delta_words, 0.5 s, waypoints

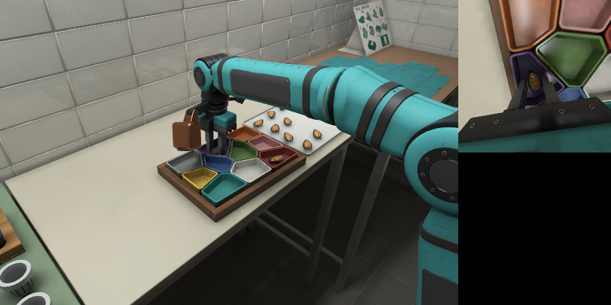R -35 504 753, 0 100 0, 79 0 -62, 31. Camera 539, 0 57 82, 100 0 0

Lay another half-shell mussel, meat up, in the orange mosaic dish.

R right 30 up 50 away 40 tipaway 0
